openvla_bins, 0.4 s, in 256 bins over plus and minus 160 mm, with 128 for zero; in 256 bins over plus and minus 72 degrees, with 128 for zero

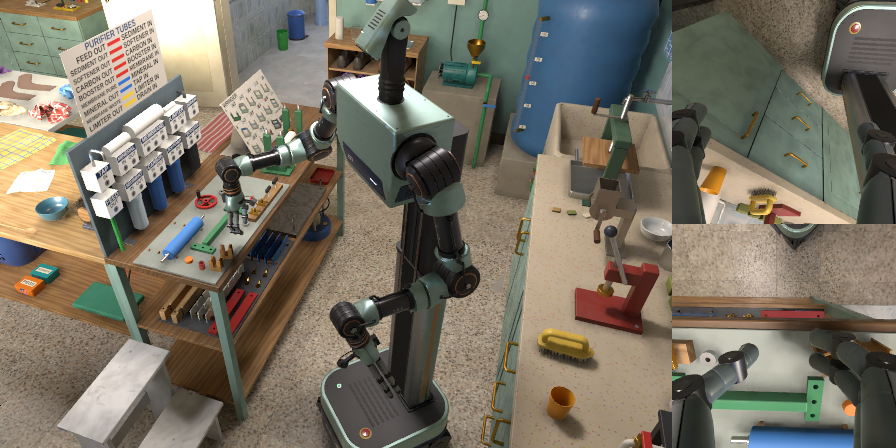R -338 6 1885, 8 78 62, -27 62 -74, 44, tips 0 -31 146, 12 30 146, -12 30 146. L 122 405 1444, 41 71 57, -37 -44 82, 126, tips 0 75 145, 12 -74 147, -12 -74 147. Base. Camera 1293, -1 -78 -62

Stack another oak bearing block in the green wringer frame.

100 153 119 127 117 118 89 128 128 128 128 128 128 128 128 128 128 128 128 128 128 128 255 128 128 128 128 128 128 128 128 128 128 128 128
